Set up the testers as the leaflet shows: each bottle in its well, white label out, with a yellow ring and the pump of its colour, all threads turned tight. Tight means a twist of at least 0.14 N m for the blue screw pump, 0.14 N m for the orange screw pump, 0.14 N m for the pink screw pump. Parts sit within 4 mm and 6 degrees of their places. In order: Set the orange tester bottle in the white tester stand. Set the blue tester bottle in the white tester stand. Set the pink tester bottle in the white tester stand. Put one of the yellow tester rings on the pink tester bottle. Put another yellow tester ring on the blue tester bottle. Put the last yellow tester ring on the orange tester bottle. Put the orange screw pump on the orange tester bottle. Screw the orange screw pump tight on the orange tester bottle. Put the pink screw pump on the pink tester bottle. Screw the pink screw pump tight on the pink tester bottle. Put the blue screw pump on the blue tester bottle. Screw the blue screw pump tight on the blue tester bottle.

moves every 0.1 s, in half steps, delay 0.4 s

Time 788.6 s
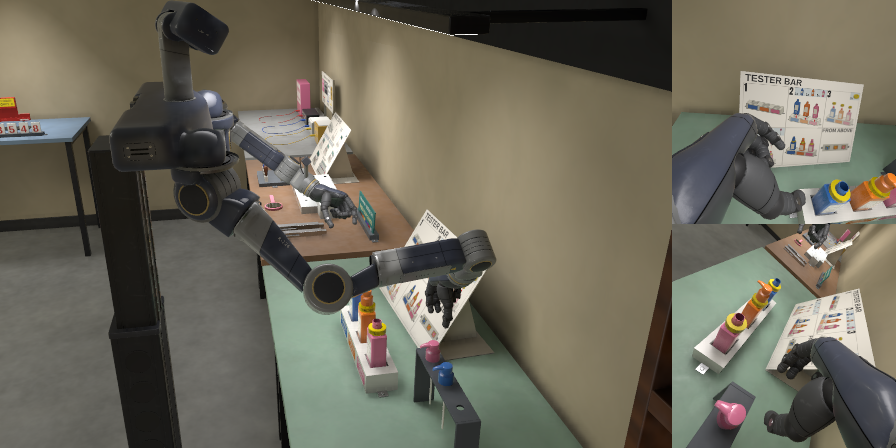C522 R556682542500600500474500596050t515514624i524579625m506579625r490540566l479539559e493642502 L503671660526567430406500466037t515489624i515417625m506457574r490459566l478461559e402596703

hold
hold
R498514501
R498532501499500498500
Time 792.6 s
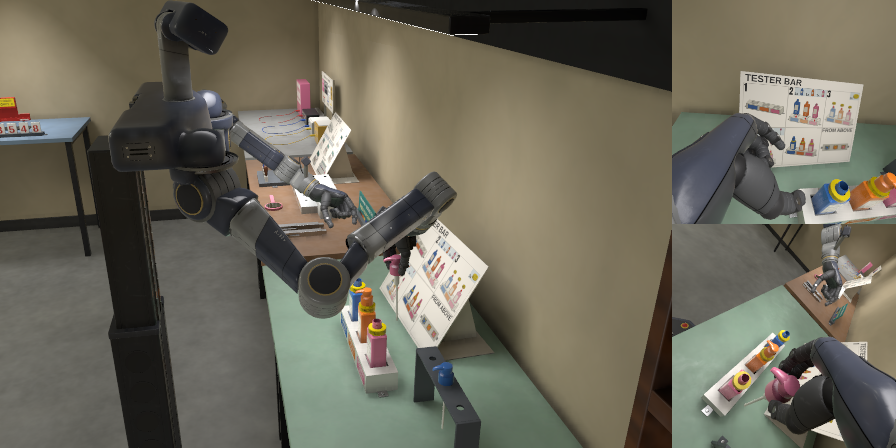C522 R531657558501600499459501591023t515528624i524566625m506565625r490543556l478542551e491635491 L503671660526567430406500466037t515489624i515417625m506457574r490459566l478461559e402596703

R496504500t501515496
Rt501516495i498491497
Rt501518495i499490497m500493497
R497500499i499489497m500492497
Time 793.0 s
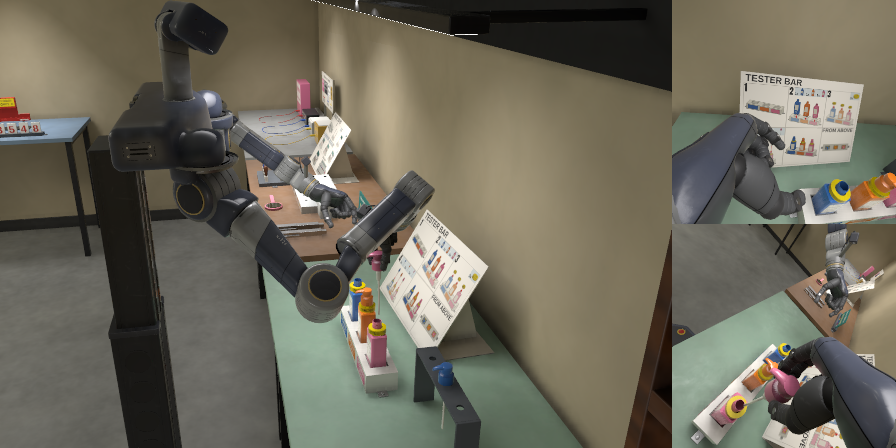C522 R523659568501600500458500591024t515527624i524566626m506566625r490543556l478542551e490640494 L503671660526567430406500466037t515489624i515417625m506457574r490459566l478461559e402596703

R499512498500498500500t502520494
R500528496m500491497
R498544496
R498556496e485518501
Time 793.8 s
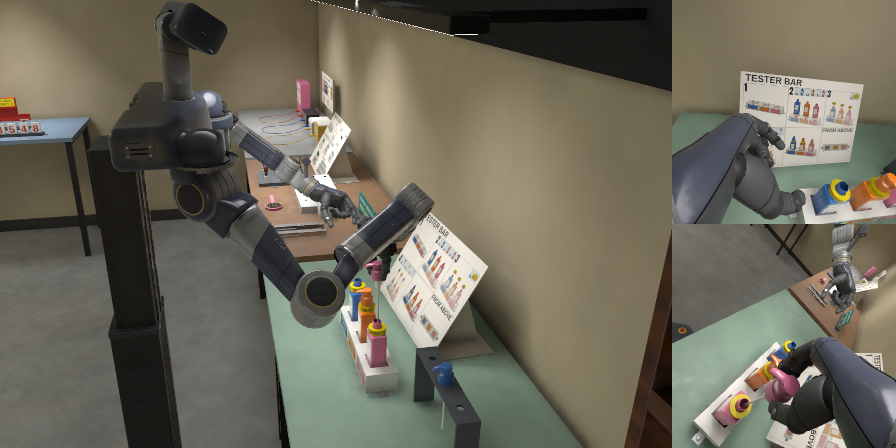C522 R523667568500600500458500591024t515527624i525566625m507566625r490543556l478542551e488643495 L503671660526567430406500466037t515489624i515417625m506457574r490459566l478461559e402596703

R497558499t503525491i497486495m499489495
R499538498t503526491
R496518497t504529489i498485495m500488495
R497504499t504530488i498484494m500487494
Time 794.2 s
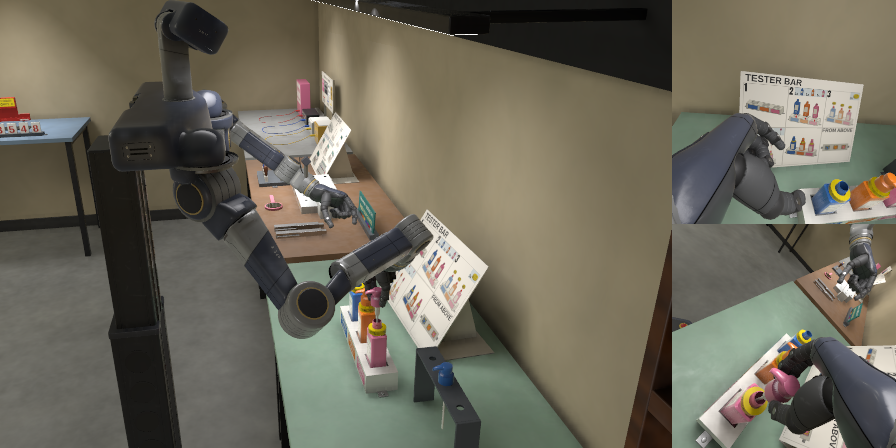C522 R523683568500600500458500591024t515527624i525566625m507566625r490543556l478542551e483649496 L503671660526567430406500466037t515489624i515417625m506457574r490459566l478461559e402596703

Ri498484495m500487495
Rt503528489m500488495
R498500496t503526490i497485495
R499506498t503524492i497486496m499489496
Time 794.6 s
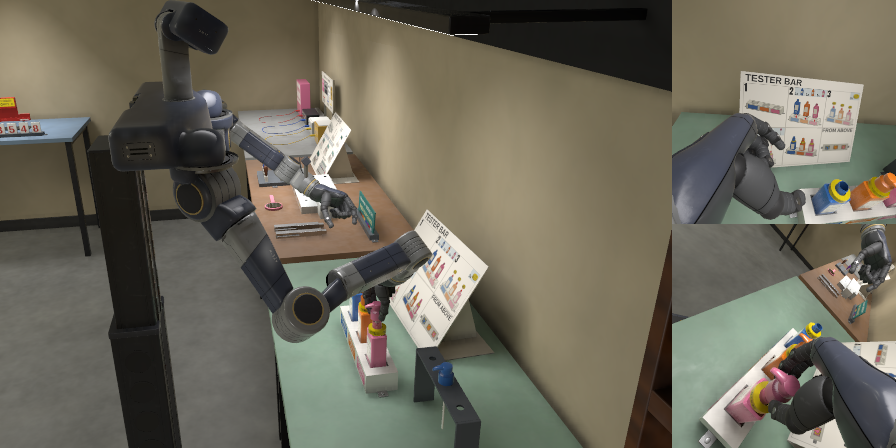C522 R523693568500600500457500591023t515528624i524566625m506565625r490543556l478542551e480652497 L503671660526567430406500466037t515489624i515417625m506457574r490459566l478461559e402596703

R499514498t502522493m499490496
R497518499t502521493i498487496
R496516497m500491496
R499508498t501517495i498489497m500493497
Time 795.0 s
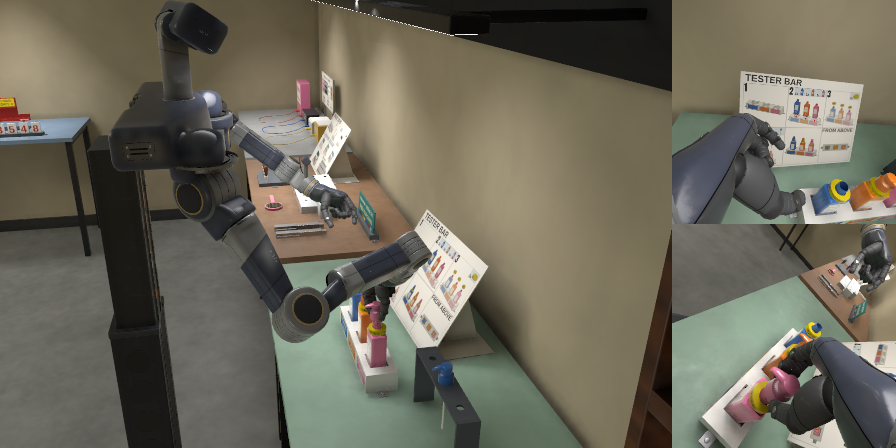C522 R523693568500600500458500591023t515528624i524566625m507565625r490543556l478542551e480652497 L503671660526567430406500466037t515489624i515417625m506457574r490459566l478461559e402596703

Rt501514496i498491497m500494498
Rt501515496i498490497
Rt501517495
R498500496500506500500t502521494i499488497m500492497
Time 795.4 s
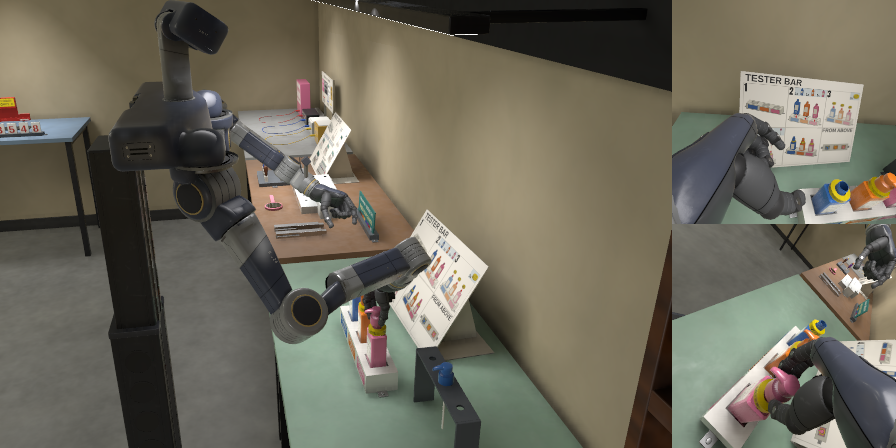C522 R523697568500600500457500591023t516528624i524566625m506565625r490543556l478542551e479654498 L503671660526567430406500466037t515489624i515417625m506457574r490459566l478461559e402596703

R498500496500528500500t502522493m500491497e479512488
R496500497500554500500i498487496
R496500497500574500500
R496500497500586500500t503523492m500490496
R496500497500592500500t503525491i498486495m500489495
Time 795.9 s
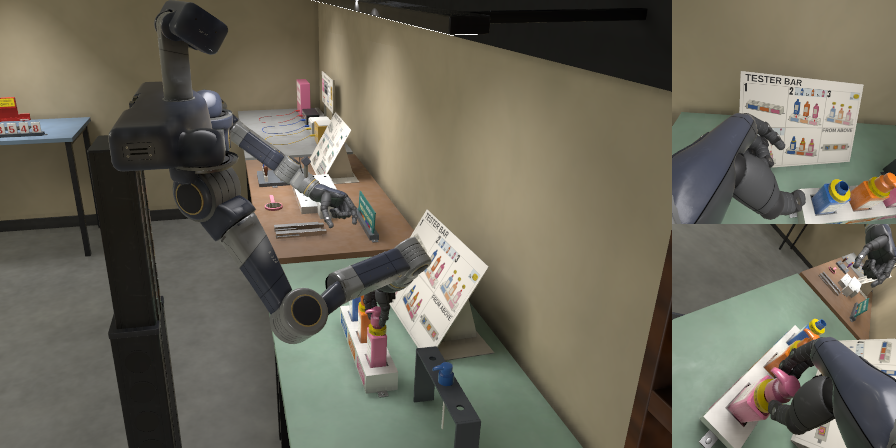C522 R523697568500600500459500591024t515527624i524566625m506565625r490543556l478542551e479654498 L503671660526567430406500466037t515489624i515417625m506457574r490459566l478461559e402596703

R497500499500594500500t504528490i498484495m500487495
R497500499499592498500t504529489i497483495e418542552
R497500499497592499500m500487495
R497500499498594501500t504528489i497485495
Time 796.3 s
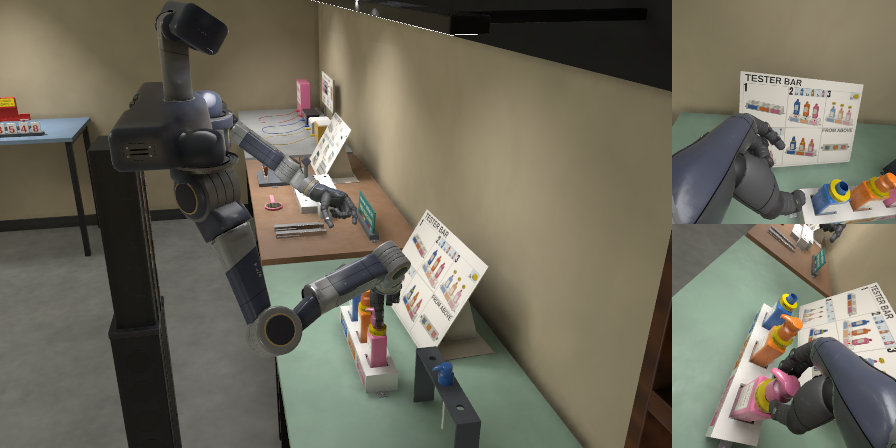C522 R523697568500600500510500600023t514528624i524566625m506566625r490543556l478542551e464662496 L503671660526567430406500466037t515489624i515417625m506457574r490459566l478461559e402596703

R497500499500594500500t504526491i498485495m500489496
R496500500498592501500t504524492i498486496m500490496
R496502500498592501500t503522493i498487496
R498502496497594499500t503520493i498488496m500491496
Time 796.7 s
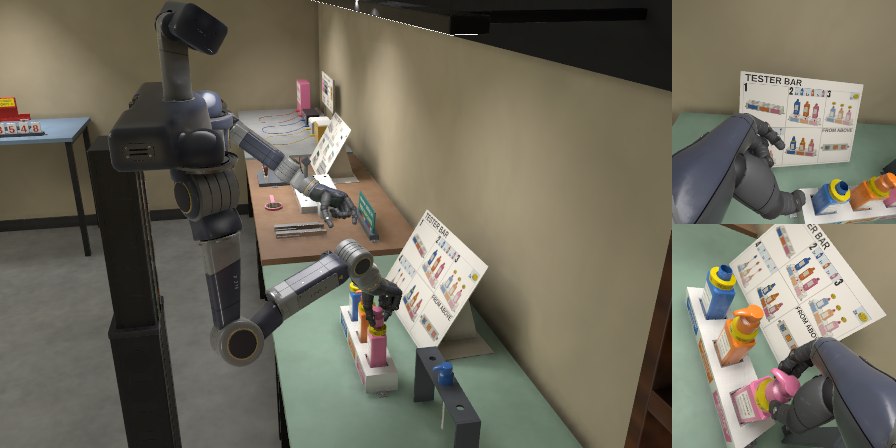C522 R523697568500600500572500569023t514528624i524566625m506565625r490543556l478542551e446672507 L503671660526567430406500466037t515489624i515417625m506457574r490459566l478461559e402596703

R498502496497590499500t503519494i498489496m500492497
R500500500498576501500t503518495i498489497e590480513
R498500501498556501500t503521493i498488496m500491497
R497498499498530501500t504525491i498486496m500489496
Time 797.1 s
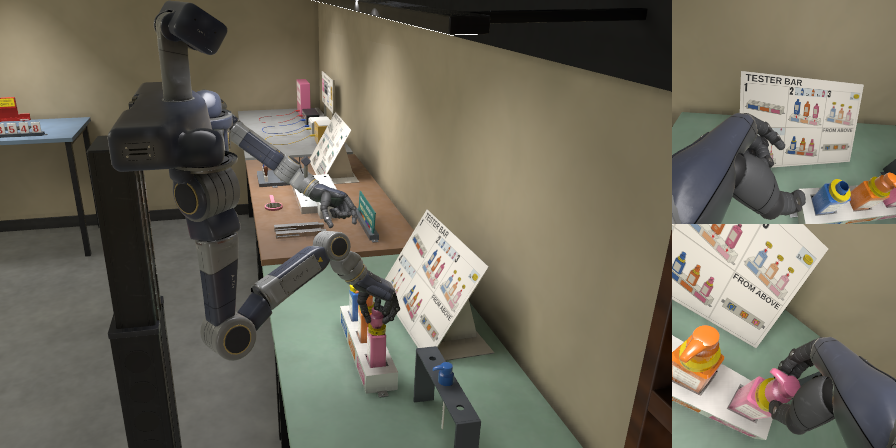C522 R523697568499600501600501506023t514528624i524566625m506566625r490543556l478542551e443674515 L503671660526567430406500466037t515489624i515417625m506457574r490459566l478461559e402596703

R497498499500510500500t504526491
Rt503520494i498489497m500492497
hold
R498500496t502515496i498491498m500494498
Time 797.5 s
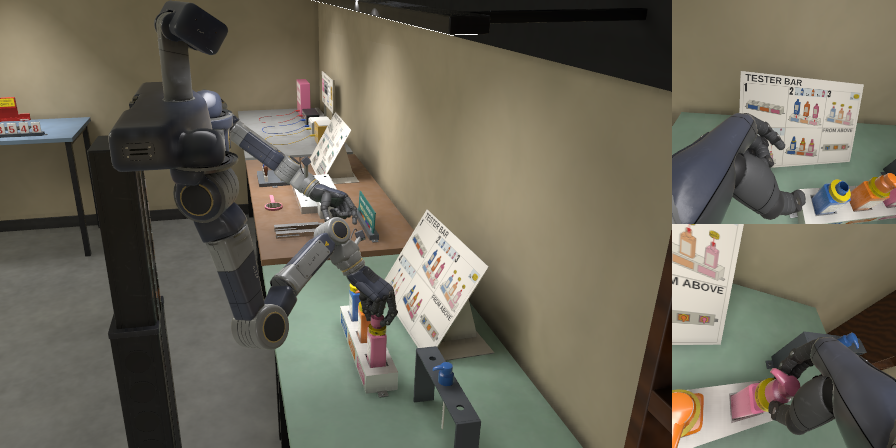C522 R523697568500600500587500451024t515527624i524566625m506565625r490543556l478542551e459671518 L503671660526567430406500466037t515489624i515417625m506457574r490459566l478461559e402596703

Rt501505499i500497499m500498499
R499496498501496502500t500499500i500501500m500501500
R499474498501486502500t500498500i500502500m500502500
R499452498500470500500t500497500i500503500m500503500
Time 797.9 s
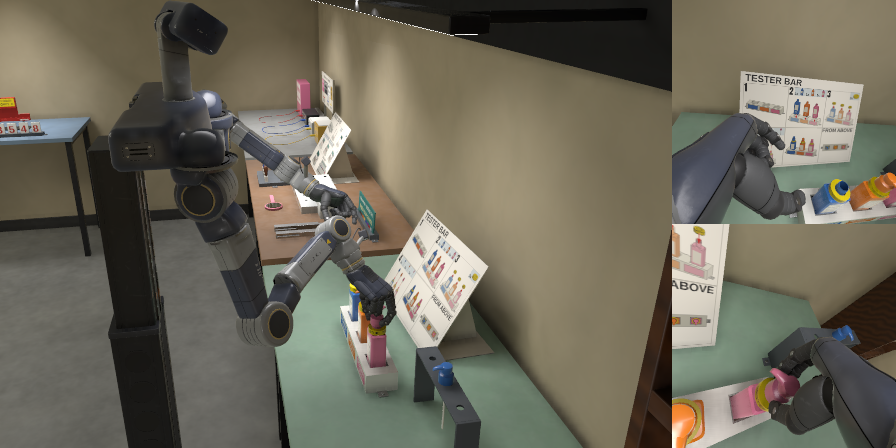C522 R523697568501600500585500447024t515527624i524566625m506566625r490543556l478542551e460670519 L503671660526567430406500466037t515489624i515417625m506457574r490459566l478461559e402596703

R498456496500442500500t500497500i500504500m500504500e482502471
R498474496500416500500t500489500i500511500m500512500r500500503l501498503e454508462
R498488496500400500500t500489500i500511500m500511500r500499504l500499503e438512467
R498494496502396499500m500508500r500498507l501498505e451506470
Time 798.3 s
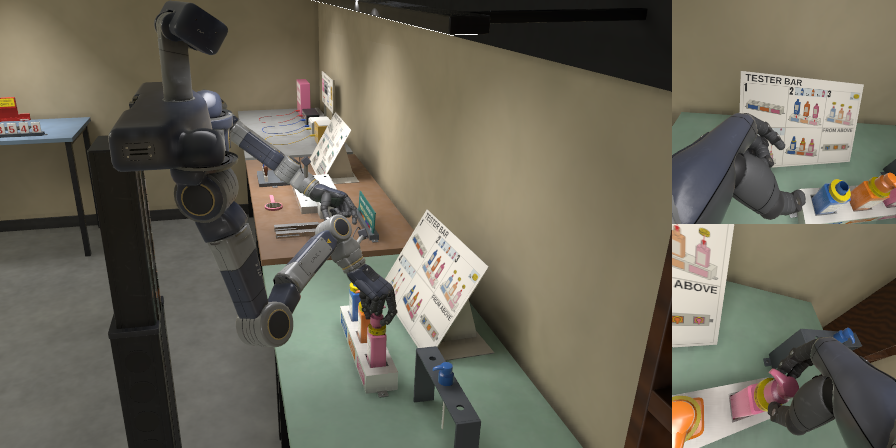C522 R523695568500600500587501451028t515525624i524568625m506567625r490543556l478542551e460670518 L503671660526567430406500466037t515489624i515417625m506457574r490459566l478461559e402596703

R499498498502396499500r500499504l500499503
R499500498502394499500r500501503
R501500497502394499500r500500502l500500502
R500500496501396502500r500500502
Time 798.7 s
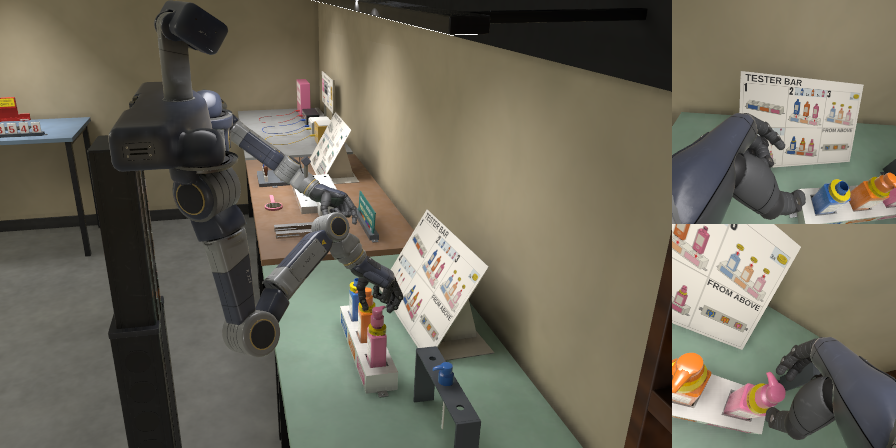C522 R523689568499600499600501507047t515516624i524578626m506578625r490542559l478541553e452672511 L503671660526567430406500466037t515489624i515417625m506457574r490459566l478461559e402596703

R498500496501396502500
R498500496503394501500r500500501l500500502
R499498498503394501500r500499501
R497498499501396502500l501500501
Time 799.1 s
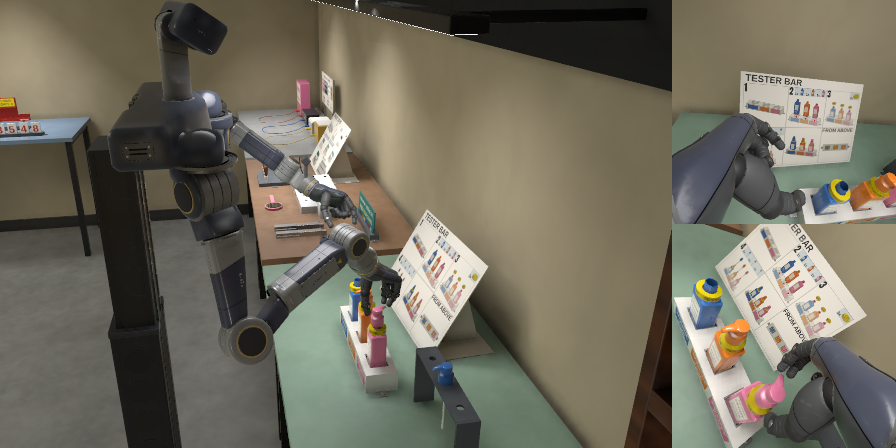C522 R523688568500600499565500576053t515513624i524581625m506580625r490542563l478540557e454668501 L503671660526567430406500466037t515489624i515417625m506457574r490459566l478461559e402596703

R497498499501396502500r500499501e596436526
R500498500500396500500
R500498500500396500500
R497498499501398502500
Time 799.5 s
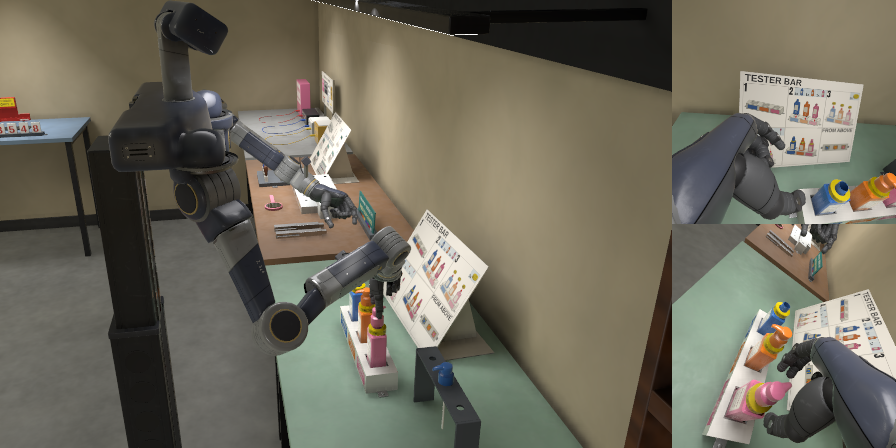C522 R523689568500600500491500600053t515512624i524581625m506580625r490541565l478540559e473656494 L503671660526567430406500466037t515489624i515417625m506457574r490459566l478461559e402596703

R497498499502414499500e550454559
R497498499502436499500
R498498496500466500500
hold
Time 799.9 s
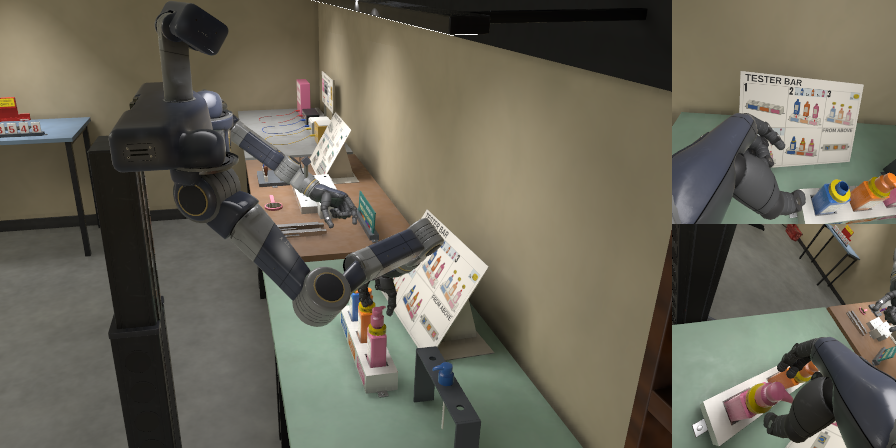C522 R523688568500600499423500563053t515512624i524581625m506580625r490540566l479540559e492643502 L503671660526567430406500466037t515489624i515417625m506457574r490459566l478461559e402596703

hold
hold
hold
hold
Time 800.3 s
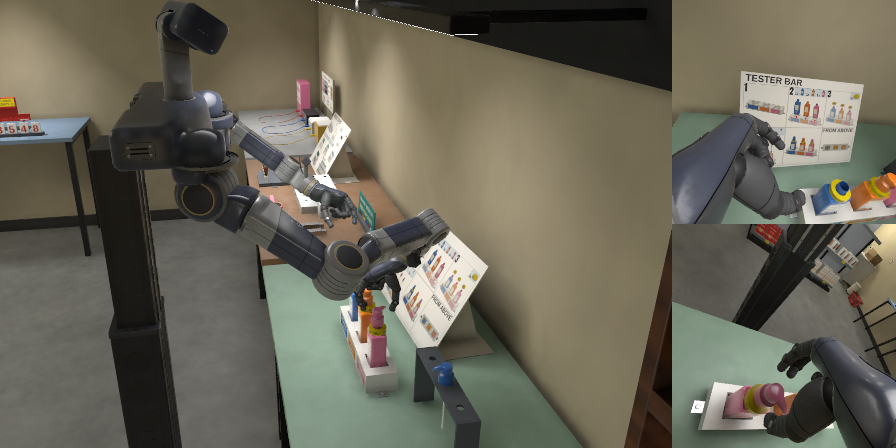C522 R523688568500600500402500520053t515512624i524581625m506580625r490540566l479540559e499636512 L503671660526567430406500466037t515489624i515417625m506457574r490459566l478461559e402596703

R496518497t500509500i500491500m500492500
R496536497t500513500i500488500m500488500
R497540499i499488500m500488500
R497536499t500510500i499494500
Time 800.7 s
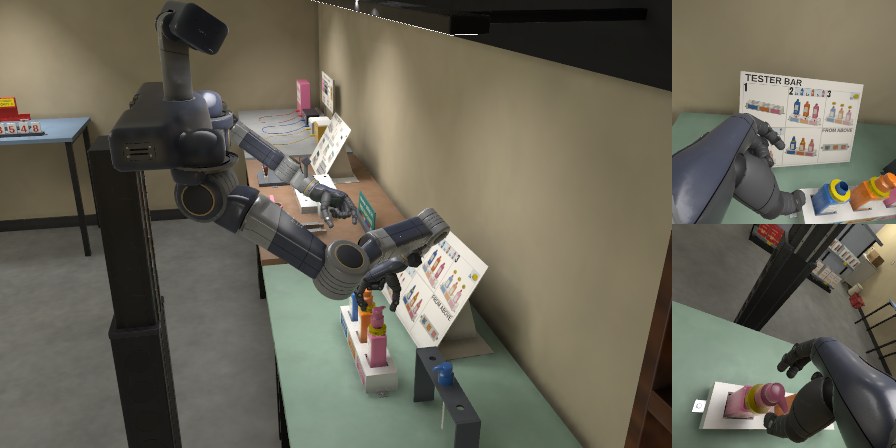C522 R523688568500600500402500519053t515512624i524581625m506580625r490540566l479540559e499636512 L503671660526567430406500466037t515489624i515417625m506457574r490459566l478461559e402596703

R496522497499500498500t500502500i500495500m500495500
R498506496499504498500t501498500i500499500m500499500
R498500496500526500500t502514496i499491498m500492497r500500499l500500499e493504481
R498500496500554500500t504532488i498484495m499486494r500500497l500500497
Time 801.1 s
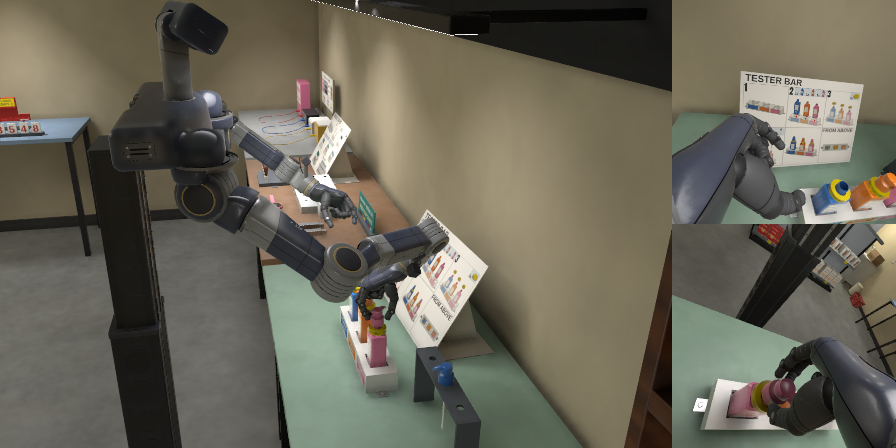C522 R523695568500600500402500519029t515524624i524569626m506568625r490540566l479540559e498638513 L503671660526567430406500466037t515489624i515417625m506457574r490459566l478461559e402596703

R498500496502578499500t506543480i497479492m499480491
R498500496502592499500t506541481r500500497
R496500497500598500500t506541481i497477491m499479490r500500497l501501498e429550443
R496500497500598500500t506538483i497478492m499480491l501501498
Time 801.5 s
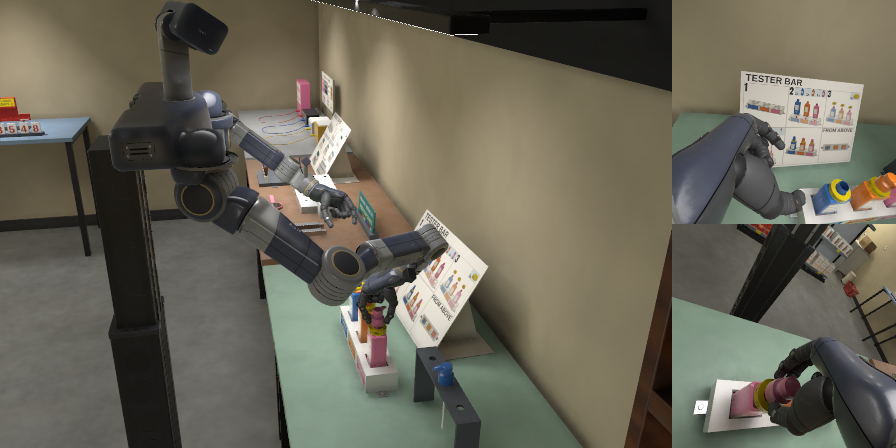C522 R523697568500600499406500533026t514526624i524566625m506566625r490540565l479540559e497640511 L503671660526567430406500466037t515489624i515417625m506457574r490459566l478461559e402596703

R496500497499598498500t505534486i497481493m500482493r500500497l501501498
R496500497499600498500t506528490i497484495m501486495r500501497l500500498
R497500499500600500500t505524492i498486496m500488496l500500498e405554496
R496500500500598500500t505521494i498488497m499489496r500501497l500500498
